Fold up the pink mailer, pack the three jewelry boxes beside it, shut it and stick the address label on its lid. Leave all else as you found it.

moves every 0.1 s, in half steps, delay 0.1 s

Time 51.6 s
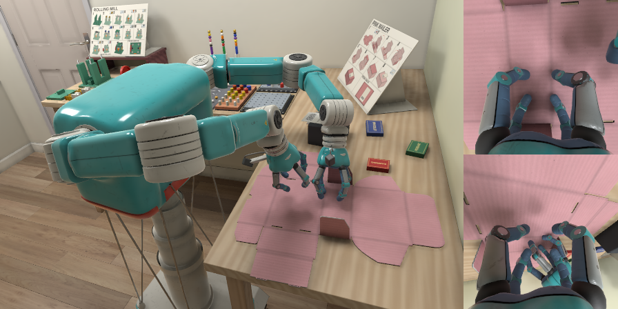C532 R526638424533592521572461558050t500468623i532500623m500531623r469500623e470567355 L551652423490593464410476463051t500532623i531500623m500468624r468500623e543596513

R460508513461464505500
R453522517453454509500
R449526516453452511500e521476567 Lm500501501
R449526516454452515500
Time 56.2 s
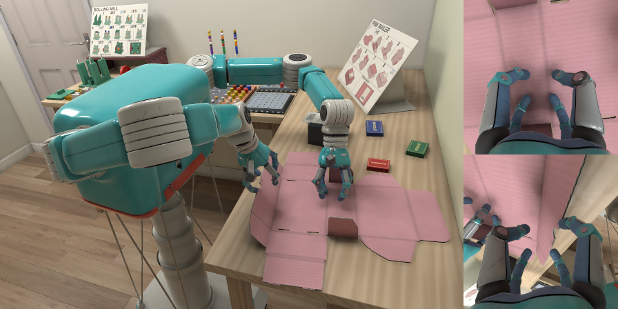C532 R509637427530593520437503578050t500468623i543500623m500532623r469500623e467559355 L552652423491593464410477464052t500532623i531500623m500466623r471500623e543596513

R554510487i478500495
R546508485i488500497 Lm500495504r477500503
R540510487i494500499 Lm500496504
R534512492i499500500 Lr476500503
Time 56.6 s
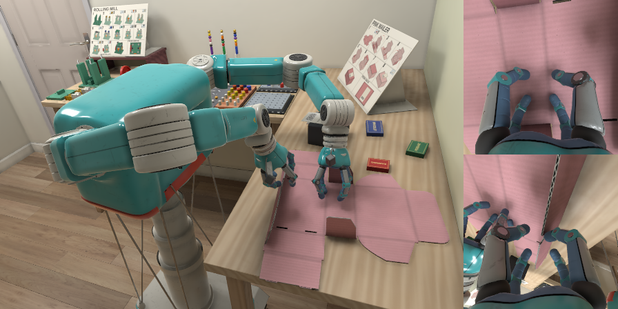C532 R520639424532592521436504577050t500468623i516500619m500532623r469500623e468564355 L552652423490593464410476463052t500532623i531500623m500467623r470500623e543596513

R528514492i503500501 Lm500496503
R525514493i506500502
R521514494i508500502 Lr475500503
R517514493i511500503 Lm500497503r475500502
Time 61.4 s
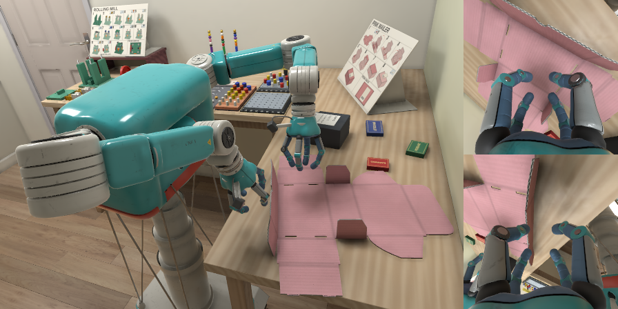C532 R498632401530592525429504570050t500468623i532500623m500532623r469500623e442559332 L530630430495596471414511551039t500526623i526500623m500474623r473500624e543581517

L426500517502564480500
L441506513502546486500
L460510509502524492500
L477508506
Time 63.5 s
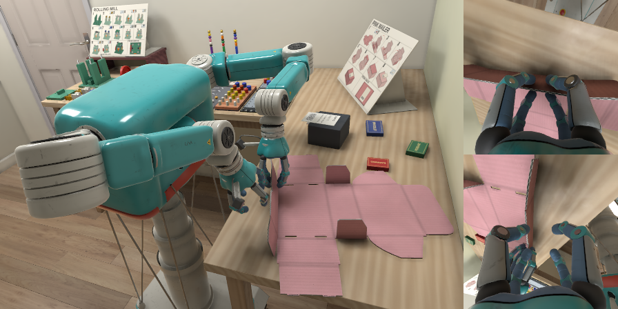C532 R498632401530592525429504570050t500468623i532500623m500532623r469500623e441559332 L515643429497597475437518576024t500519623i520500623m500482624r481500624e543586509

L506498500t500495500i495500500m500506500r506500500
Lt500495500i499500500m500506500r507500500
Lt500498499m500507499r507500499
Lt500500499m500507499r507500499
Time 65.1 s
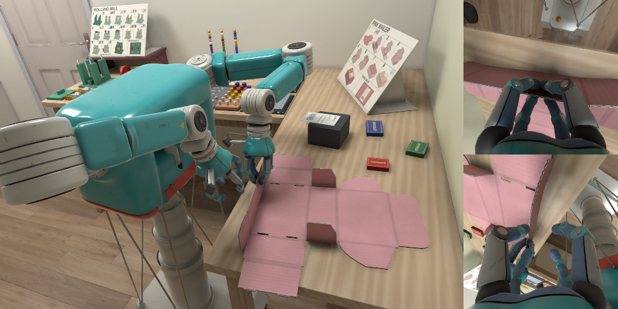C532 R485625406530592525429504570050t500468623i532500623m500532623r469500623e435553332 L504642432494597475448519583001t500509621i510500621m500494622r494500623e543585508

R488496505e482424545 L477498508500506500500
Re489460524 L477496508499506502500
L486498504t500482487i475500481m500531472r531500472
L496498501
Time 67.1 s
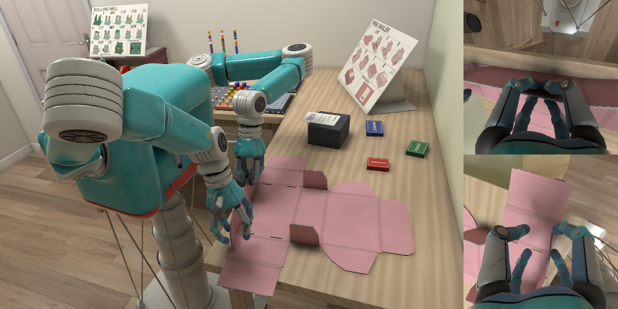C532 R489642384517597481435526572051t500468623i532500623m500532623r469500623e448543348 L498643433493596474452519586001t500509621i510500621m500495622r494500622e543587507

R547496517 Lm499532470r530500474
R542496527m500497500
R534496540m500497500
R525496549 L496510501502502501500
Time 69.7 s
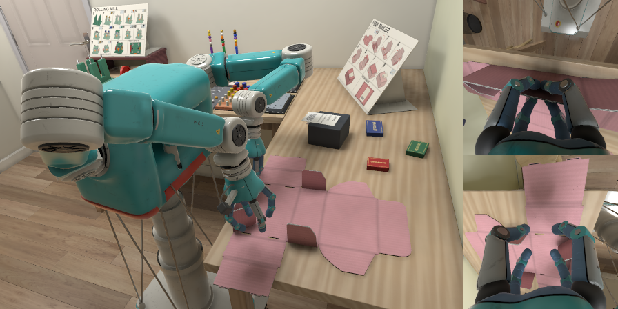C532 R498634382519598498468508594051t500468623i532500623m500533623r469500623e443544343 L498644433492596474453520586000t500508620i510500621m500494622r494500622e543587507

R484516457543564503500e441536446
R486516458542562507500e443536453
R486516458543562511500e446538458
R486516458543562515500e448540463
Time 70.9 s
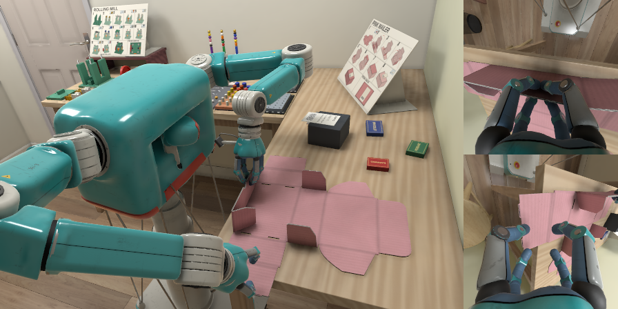C532 R488644358520580556584456533050t500468623i532500623m500532623r469500623e414566321 L498644433492596474453520586000t500508620i510500621m500494622r494500622e543587507

R499540496506502500500
R503546503505500497500
R504544507505500497500
R507532519
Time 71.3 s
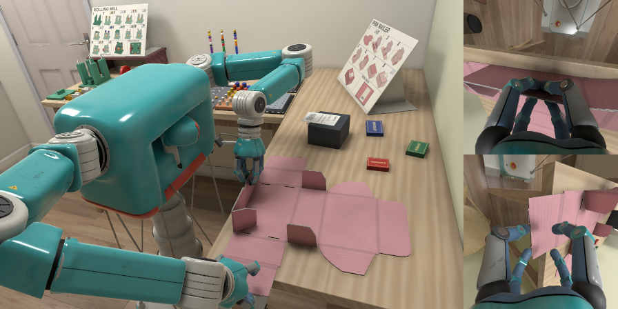C532 R488652358521578559584455529050t500468623i532500623m500532623r469500623e415571319 L498644433492596474453520586000t500508620i510500621m500494622r494500622e543587507

R512514529e515516498
R515476540495500503500e511492504
R516442545488500507500
R515422546481500507500
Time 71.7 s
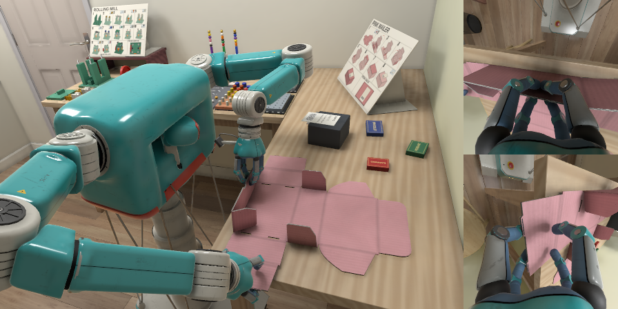C532 R491650366520580557585458531051t500468623i532500623m500532623r468500623e419571320 L498644433492596474453520586000t500508620i510500621m500494622r494500622e543587507

R515420546481500507500
R514426548484500505500
R517432553484500505500
R522436559486500506500e539440537
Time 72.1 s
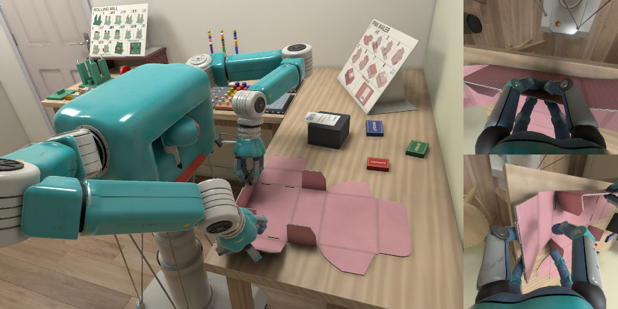C532 R494634376516588545587466536051t500468623i532500623m500532623r468500624e424559325 L498644433492596474453520586000t500508620i510500621m500494622r494500622e543587507

R522442563488500505500
R525458570493500502500t500501500r501500499
R527472577
R530478580e554474542
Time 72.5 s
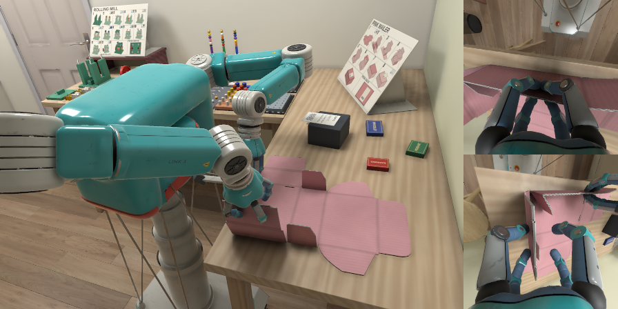C532 R498626389514591540587470538051t500468623i532500623m500532623r468500623e431551332 L498644433492596474453520586000t500508620i510500621m500494622r494500622e543587507

R527480575e551476545
R517488547r501500500
hold
hold
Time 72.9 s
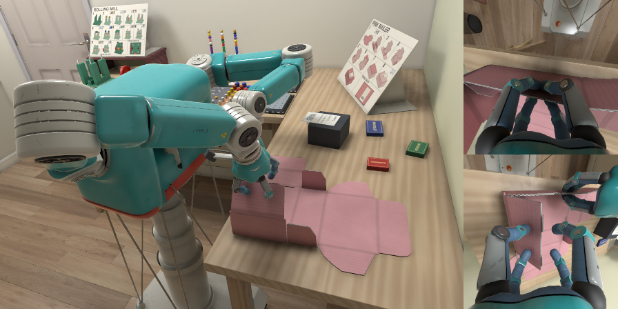C532 R502623402514591540588470538050t500469623i532500623m500532623r467500623e441546340 L498644433492596474453520586000t500508620i510500621m500494622r494500622e543587507

Rr503500500
R500500494
R490502465
R478508435r503500500
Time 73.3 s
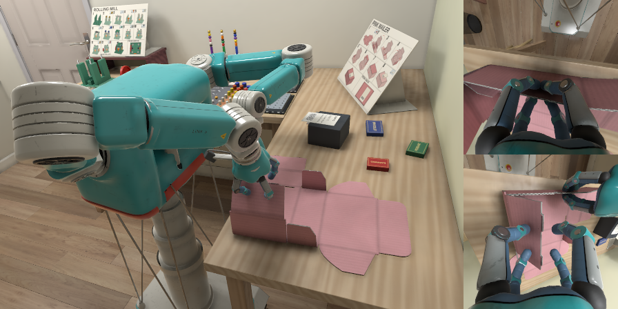C532 R502623400514591540587470538050t500469623i532500623m500532623r468500623e441546340 L498644433492596474453520586000t500508620i510500621m500494622r494500622e543587507

R473512418e446520458
R473510417e441520461
R473500418e441520467
R473488423r499500500e441516474
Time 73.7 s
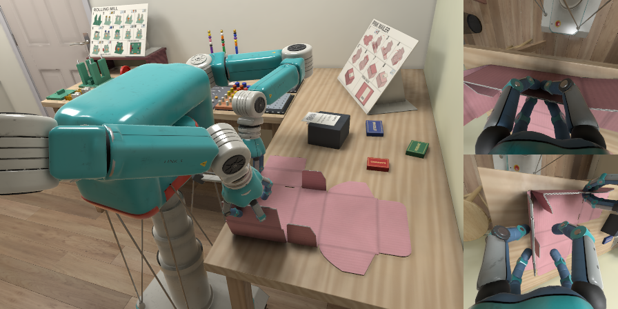C532 R496625383514590540587469538050t500469623i532500623m500532623r470500623e430550331 L498644433492596474453520586000t500508620i510500621m500494622r494500622e543587507

R481462440e448502486
R487446460r498500500
R494460479
hold
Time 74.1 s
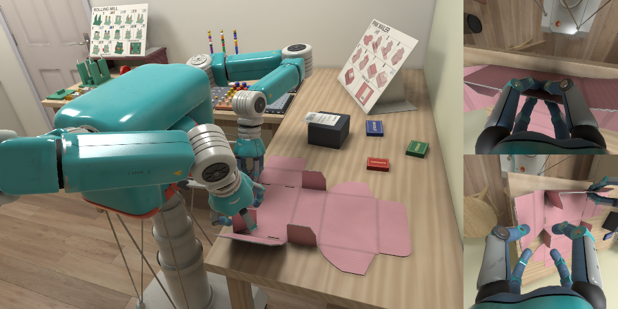C532 R492617372514590540587469538050t500469623i532500623m500532623r469500623e418552328 L498644433492596474453520586000t500508620i510500621m500494622r494500622e543587507

hold
hold
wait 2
R504500499
hold
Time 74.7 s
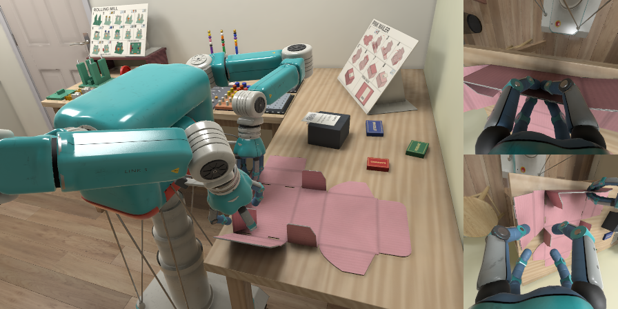C532 R492616372514591540587470538050t500469623i532500623m500532623r468500623e418551328 L498644433492596474453520586000t500508620i510500621m500494622r494500622e543587507

hold
hold
R499508525493474489500t500505500i496500500m500495500r505500500 L499510502t500491494i485500491m500517489r517500489
R497518551485450481500 L498500501500500500500t500501500i499500500m500501500r501500500
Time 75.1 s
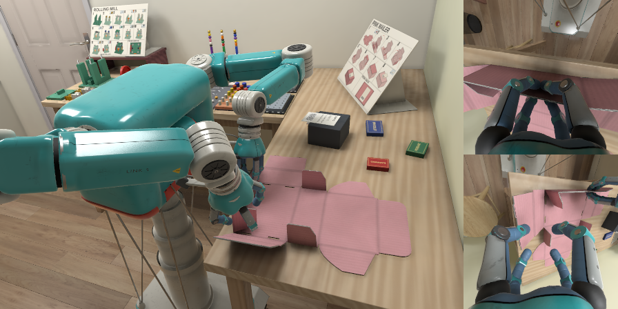C532 R493617372514591540586469540050t500469623i532500623m500532623r468500623e418552328 L498644433492596474453520586001t500508621i510500621m500494622r494500622e543587507

R497522564484440478500i496500500 L498498501t500501500i501500500m500499500r499500500
R495520563484438478500t500503499i495500499m500495499r505500499e540492514 Lt500502500i503500500m500498500r498500500
R493520563486436479500t500501500i498500500m500499500r501500500e543490517 L498500499t500503499i503500499m500497499r497500499
R495520565486436479500t500499500 L499496502t500509500i509500500m500488499r488500499
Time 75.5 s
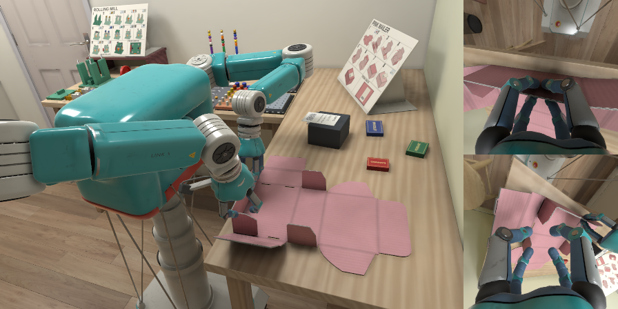C532 R492622387512593534548464580038t500474623i526500622m500526623r474500623e427550331 L498643433492596474453520586007t500512621i512500621m500491623r491500623e543587507

R495522563485438481500t500499500 L502478507t500521501i521500501m500476499r476500499
R495522563485438481500t500499500 L503458511t500521502i523500502m500477500r476500500
R493520563485436481500e554496529 L502450513t500512502i515500502m500484501r484500501
R493520563486436483500e557496534 L502454513i505500501m500493501r494500501
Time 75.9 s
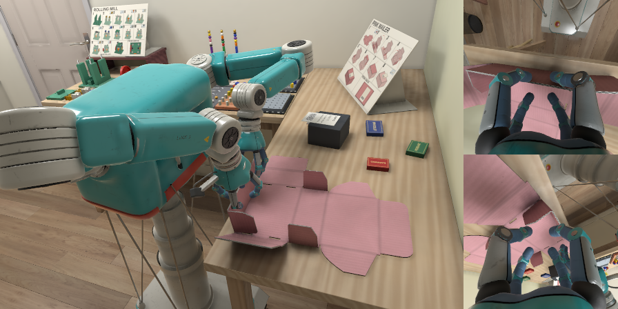C532 R491627400510595529500471596040t500473623i527500623m500527623r474500623e439550336 L498637435492596474453520586049t500532623i533500623m500470622r469500622e543582509

R495520563486436483500e558498537 L501470509i499500501m500498501
R496520561488440486500e557502538 L499488504i498500500
R495516551492458491500
R495512536495478494500
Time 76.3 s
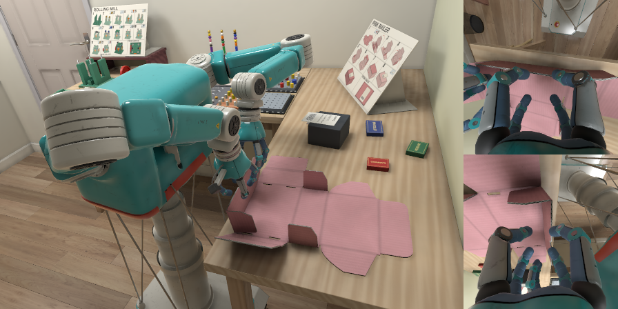C532 R490632412508596525461480590040t500473623i527500623m500527623r474500623e448550342 L499633436492596474453520586051t500532623i532500623m500468623r468500623e543580511

R497504518 L498498499
R498500506
R498498501500500500500
R498498499
hold
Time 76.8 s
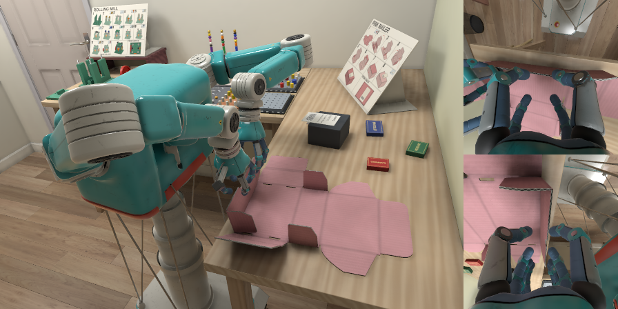C532 R490633415509597524455482587040t500473623i527500623m500527623r474500623e452550345 L499633436492596474453520586051t500532623i532500623m500468623r468500623e543580511

R498502501t500504500i497500500m500496500r504500500 L500498506503502497500
R495518509i496500500m500495500r505500500 L509496538517512480500
R493536517t500504500r505500500 L520496573531524461500
R495546517500502500500t500504500i496500500m500495500r505500500e530514520 L525496589539532455500
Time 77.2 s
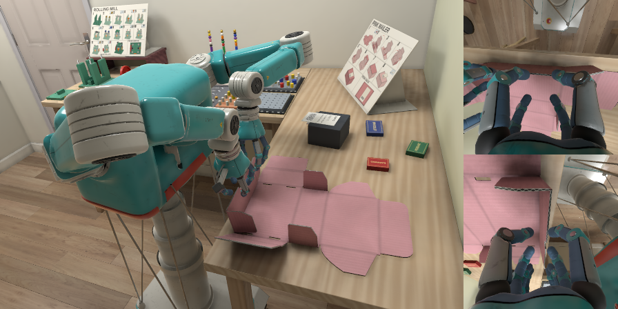C532 R489637417509597524455482587033t500477623i524500623m500523623r477500623e455551347 L501633444504599485463515592051t500532623i532500623m500468623r468500623e542575510

R500546513t500504500i496500500m500495500r505500500e530516520 L525496589540530458500
R506528506t500504500i496500500m500495500r505500500 L521496573530520471500
R508508500t500504500i496500500m500495500r505500500 L515496553517510486500
R509498499t500504500i496500500m500495500r505500500 L506498527507504496500
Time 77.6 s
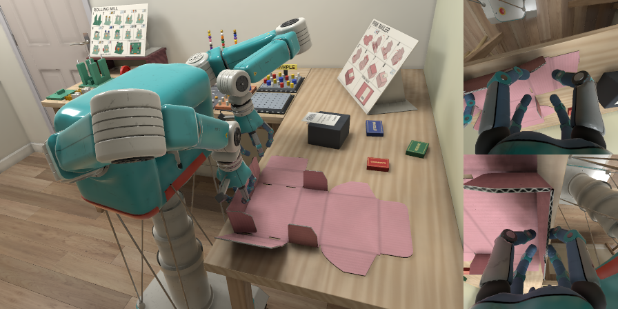C532 R490644419509597524456482588023t500482623i519500623m500518623r483500623e459554349 L507632460525597504481501598051t500532623i532500623m500468623r468500623e540568512

R509496497t500504500i496500500m500495500r506500500 L501498509
Rt500504500i496500500m500495500r506500500
Rt500504500i496500500m500494500r506500500
Rt500504500i495500500m500494499r506500499
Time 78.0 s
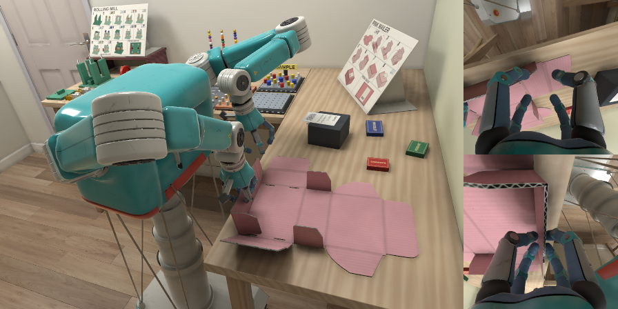C532 R492644418509597524456482588014t500486623i516500623m500514624r488500624e459554349 L507632462525597505481499598051t500532623i532500623m500468623r468500623e540568512

Rt500505500i495500500m500494499r506500499 L498502499
Rt500505500i495500500m500499499r501500499 L500520500
R500500500t500501500i495500500 L504538499
R500506500t500499500i495500500 L513538500
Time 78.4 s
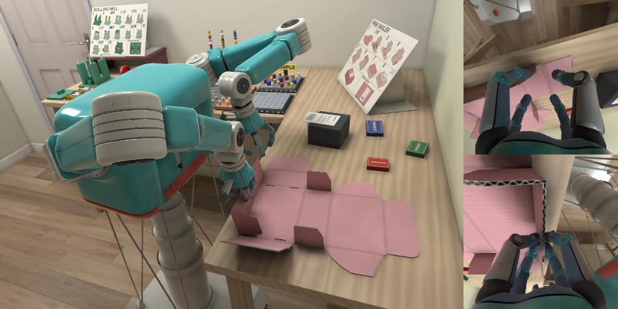C532 R492644418509597524456482588008t500490624i511500623m500511624r491500624e459554349 L507635461525597505481499598051t500532623i532500623m500468623r468500623e541569512

R498512501t500505498i494500497m500492497r507500497 L522528496
R498516501t500514492i482500488m500479488r520500488 L536512492
R498514499t500522486i473500478m500470478r530500478 L545502484
R499512498t500522484i470500474m500468474r532500473 L543496476
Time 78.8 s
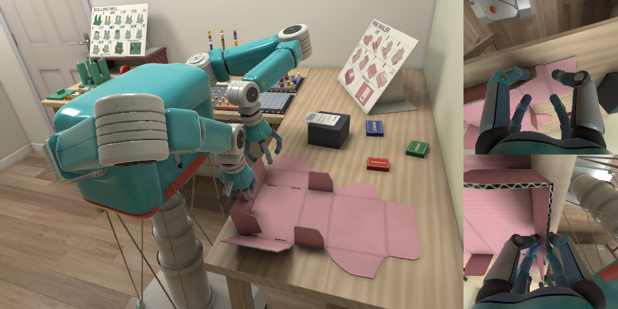C532 R492645418509596525455482588004t500492622i508500623m500509623r492500623e460555349 L513641460525597506481499598051t500532623i532500623m500468623r468500623e542574514

L538496466
Ri471500475r532500474 L528496456e497494476
R494512500 L517498451e496494465
L503498449e495504455
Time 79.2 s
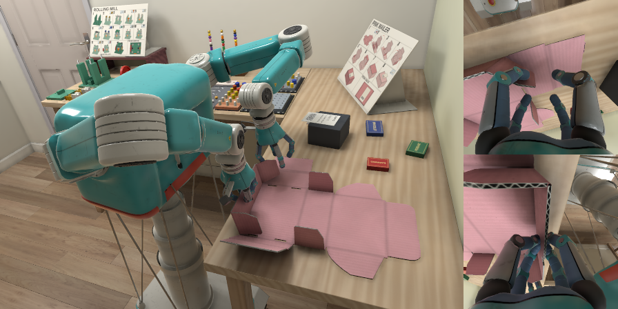C532 R492645418510596525456482588002t500493622i507500622m500508622r492500622e460555349 L521640453525597506481499598051t500532623i532500623m500468623r468500623e542574512

L491498449499500498500e492504450
L477498453e491506447
L466498460e489504448
L459498471i501500501e487502452
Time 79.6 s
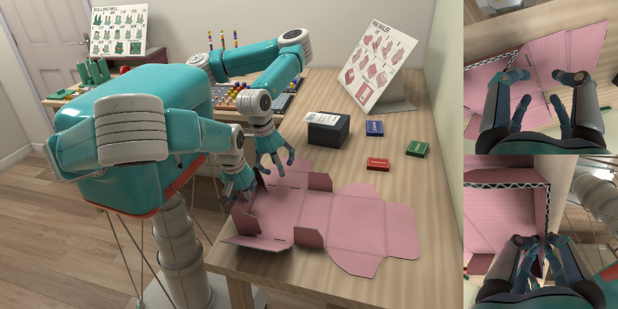C532 R492645418510596525456482588002t500493622i508500622m500508622r492500622e460555349 L518640442526596505481500598051t500532623i530500623m500468623r468500623e540575502

L455500482e489502461
L469498491i502500501e492498477
Li506500501
Li509500501
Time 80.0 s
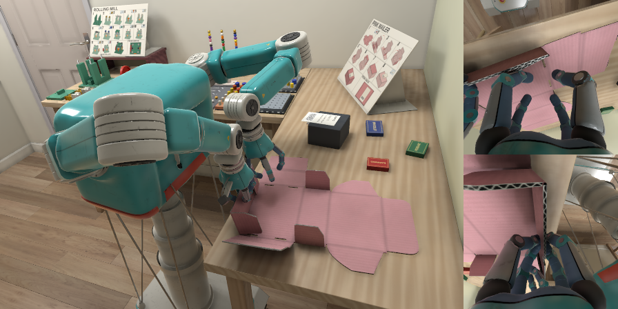C532 R491645418510596525455482588002t500493622i508500622m500509622r493500622e460555349 L511640439526596505481500598051t500532623i524500622m500468623r468500623e538575494

Li511500501
Li513500501
Li514500502
L499500502i516500502
L519496508i516500502
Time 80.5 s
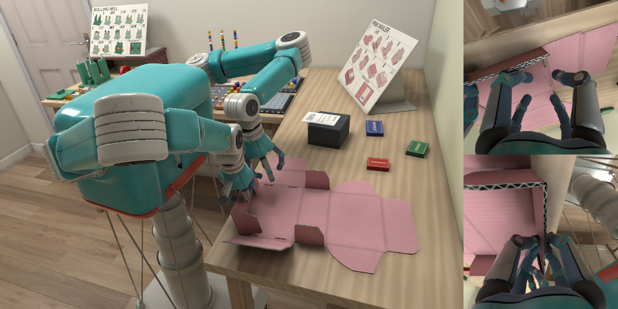C532 R491645418510596524455482588002t500493622i508500622m500509622r493500622e460555349 L511640439526596505481500598051t500532623i526500622m500468623r468500623e538575494

L538492518i516500501
L542480527
L536466534
R505512497 L525454535i501500500
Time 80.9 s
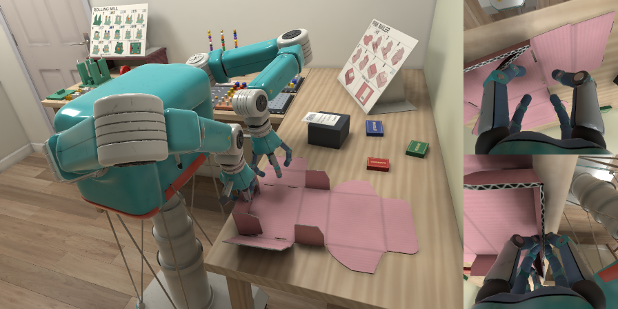C532 R492645418510596525455482588002t500493622i507500622m500508622r493500622e460555349 L518639442526597505481500598051t500532623i540500624m500468623r468500623e540574501

R512512495 L519456539498498499500i494500500
R514514494 L523490555484482499500i491500500
R514518494 L532528573467464498500i491500500
R509520497 L534546581459456498500
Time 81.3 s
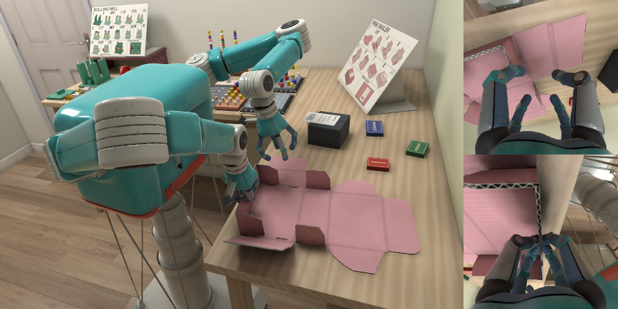C532 R494645417510596525455482588002t500493622i507500621m500508622r493500622e460556349 L523632451526597501476505597051t500532623i538500624m500468623r468500623e541571514

R503522497 L530544578458458500500
L522528553472470502500
L512514529485484502500
R501522496 L507508512491492501500
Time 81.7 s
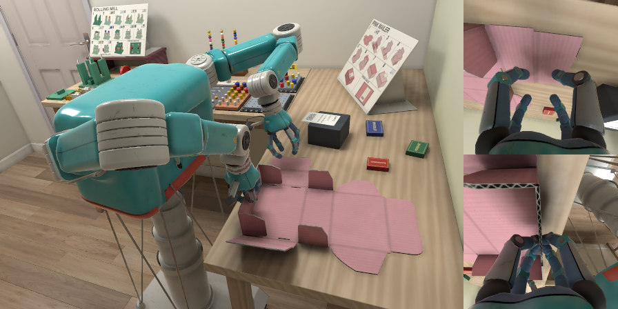C532 R495645417510596525455482588001t500493622i507500621m500508622r493500622e460557348 L529641466529594483450530581051t500532623i532500624m500468623r468500623e540578541

L507508512493492502500
L508508515493492502500
L508506515491492501500
L508506515491492501500
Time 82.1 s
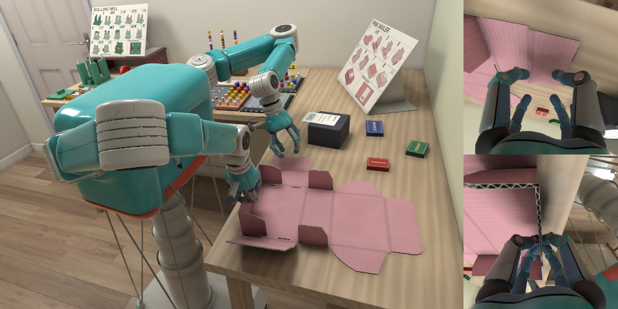C532 R495645417510596525455482588001t500493622i507500621m500508622r493500622e460557348 L530643469529593479445535576051t500532623i532500624m500468623r468500623e538580548

L509508513493494502500
L504508507493496502500e494546527
L506508508491494501500e489594534
L509510517491492501500e478624537
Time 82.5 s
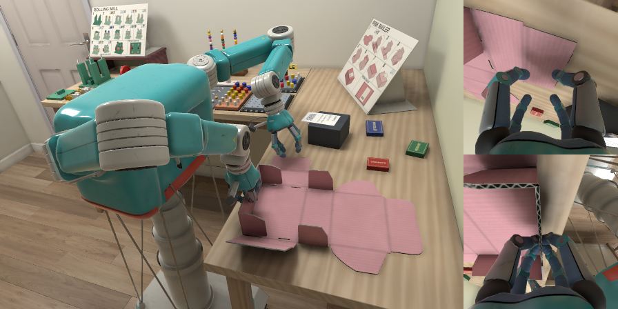C532 R495645417510596525455482588001t500493622i507500621m500508622r493500622e460557348 L531645472529592474441539571051t500532623i532500624m500468623r468500623e536584554

L515512527492490500500e464630543
L515514532494492500500e456610543
L513518525496494501500e463574531
L508520509e479546513
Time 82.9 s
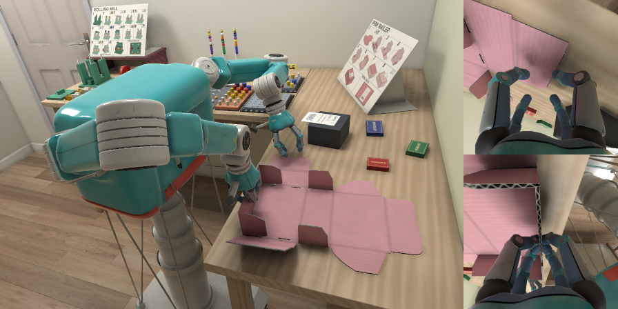C532 R495645417510596525455482588001t500493622i507500621m500508622r493500622e460557348 L534647477530591471436542565051t500532623i532500624m500468623r468500623e529610563

L502518499e491526501
L502514499e494514500
L499508496
L497502489
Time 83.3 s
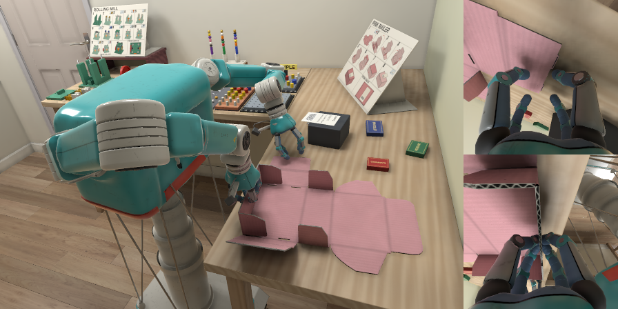C532 R495645417510596525455482588001t500493622i507500621m500508622r493500622e460557348 L534652479530591471436542564050t500531623i532500624m500468623r468500623e526617565

L496500484
L497500482
L498498487
L495500488t500501500
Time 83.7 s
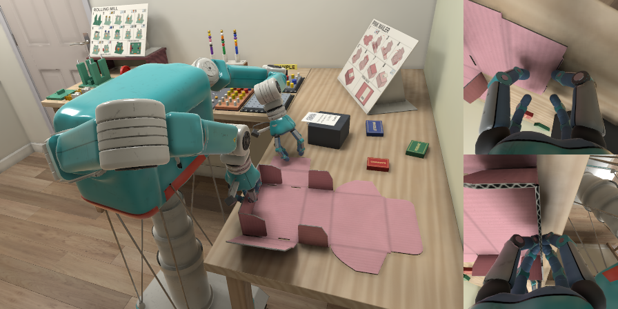C532 R495645417510596525455482588002t500493622i507500621m500508622r493500622e460557348 L534652477531591471436542564050t500531623i532500624m500468623r468500623e527618562

Lt500501500
hold
L497500491t500500501
L502500492495498522500
L510498495495498551500
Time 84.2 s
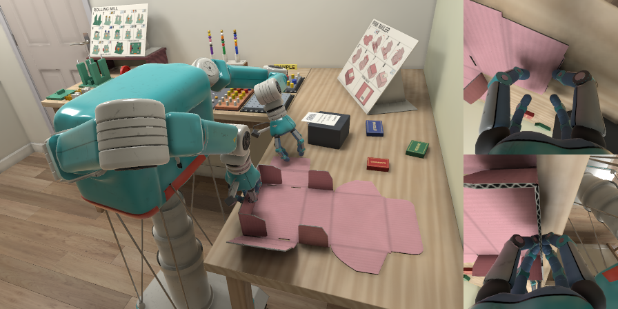C532 R495645417510596525455482588002t500493622i507500621m500508622r493500622e460557348 L534651476531591472436542565051t500532623i532500624m500468623r468500623e528618561

L516500495493498569500
L516502495494500575500
L506502487498526556500t500498500
L494498477499564525500t500497499
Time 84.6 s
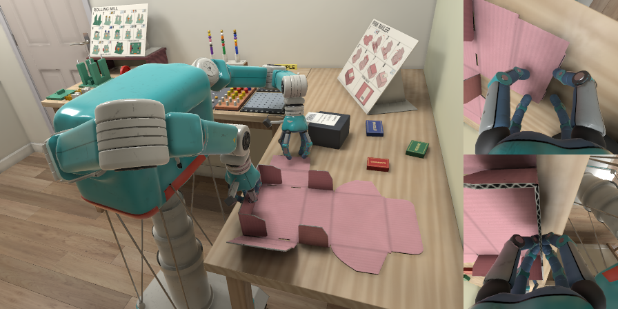C532 R495645417510596525455482588002t500493622i507500621m500508622r493500622e460557348 L536652476489595470424511564053t500534624i532500624m500468623r469500623e528617562

L488494486498582506500
L484488504499578502500t500497499r499500501
L486480504500554500500
L490470491t500501500
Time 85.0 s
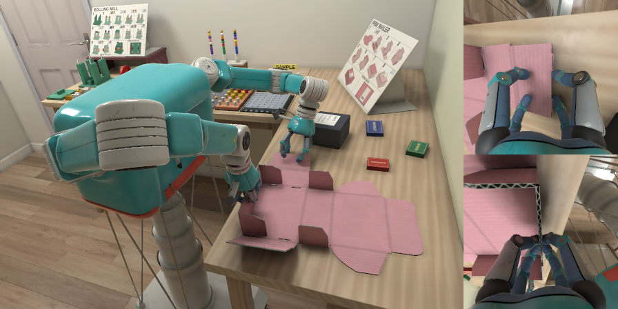C532 R495645417510596525455482588001t500493622i507500621m500508622r493500622e460557348 L533651476464592485469504595050t500531623i532500624m500468623r467500623e533617551

L491470476485484487500t500501500
L490476470466454473500r502500500
L488472471464454474500
L487462469477472485500t500499500r503500499
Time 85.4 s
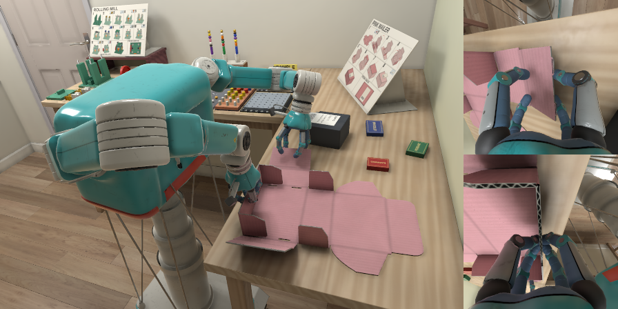C532 R495645417510596525455482588001t500493622i507500621m500508622r493500622e460557348 L531646471477593471460518590051t500533623i532500624m500468623r466500624e532616555

L489454467491488495500r501500499
L489450467
L486450462t500498500
L484450451
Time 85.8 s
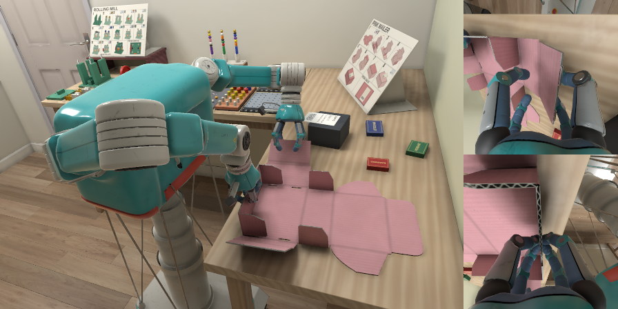C532 R495645417510596525455482588001t500493622i507500621m500508622r493500622e460557348 L529637464488591460451530582051t500532623i532500624m500468623r468500623e533614553

L480452444
L479456439
L478464435500500500500
L477476430
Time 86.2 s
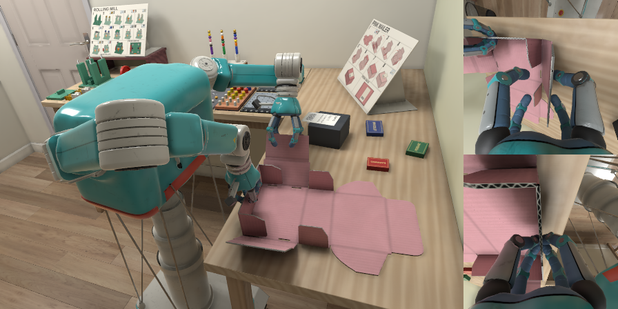C532 R495645417510596525455482588001t500493622i507500621m500508622r493500622e460557348 L525626453488591460451530582050t500531623i532500624m500468623r468500623e540610539

L478482428e511494416
L478484428t500501500
L484490449
L494494479
